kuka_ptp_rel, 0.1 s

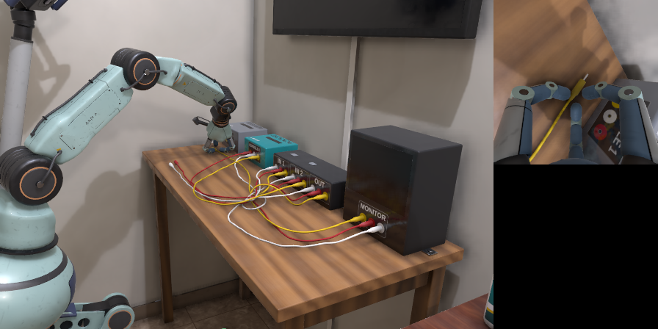R joints -20 32 71 32 50 -19, 601 330 7, 11 55 -83, 93 24 28, 21, tips 0 -18 132, 16 10 133, -16 10 132. Torso joints 24. Base. Camera 45 -1046 436, 42 85 -31, 90 -44 1

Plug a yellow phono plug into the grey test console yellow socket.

PTP_REL {A1 -0.01, A2 -0.04, A3 0.05, A4 0.01, A5 -0.03, A6 -0.01}
GRIP(21.9)
SET_thumb({thumb_x 0.0, thumb_y -1.4, thumb_z -0.4})
